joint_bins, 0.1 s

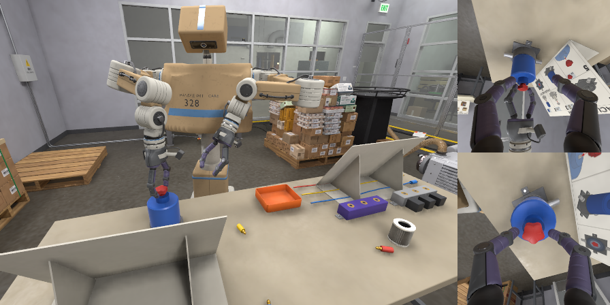R joints 98 -3 -109 57 -78 17 157, 461 -99 178, 0 0 -100, 99 -11 0, 49, tips 0 -33 146, 0 33 146. L joints 87 25 -87 123 -69 -28 44, 387 49 220, 39 -42 -82, 74 68 0, 62, tips 0 40 146, 0 -39 147. Torso joints 621. Base. Camera 1030 152 540, -93 -5 -37, -5 100 0

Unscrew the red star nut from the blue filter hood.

128 128 128 128 128 128 128 80 128 128 128 128 128 128 128 128 128 128 128 128 128 127 128 128 128 128 128 128 128 128 128 128
